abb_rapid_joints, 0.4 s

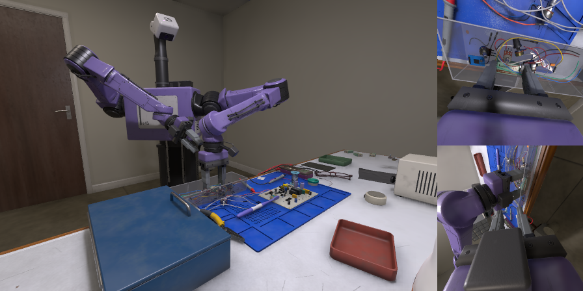R joints 126 -5 69 122 23 43 6, 296 227 152, 33 75 -57, -23 -53 -82, 30. L joints 145 76 18 134 62 82 73, 358 300 27, 0 0 -100, 71 -71 0, 54. Torso joints 641. Camera 1009 419 294, -97 -15 -19, -15 99 -1
T_ROB_R: MoveAbsJ [125.6,-5.3,68.6,122.1,22.7,43.4,5.8], vmax, fine, tool0;
T_ROB_R: g_MoveTo 29.9;
T_ROB_L: MoveAbsJ [144.7,76.1,18.4,134.0,62.2,82.2,72.6], vmax, fine, tool0;
T_ROB_L: g_MoveTo 54.3;
Set_torso [641.3];

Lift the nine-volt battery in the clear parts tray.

T_ROB_R: MoveAbsJ [125.2,-5.1,68.8,122.2,22.7,43.8,5.1], vmax, fine, tool0;
T_ROB_L: MoveAbsJ [148.2,78.6,17.1,134.0,62.9,85.3,69.2], vmax, fine, tool0;
T_ROB_L: g_MoveTo 49.4;
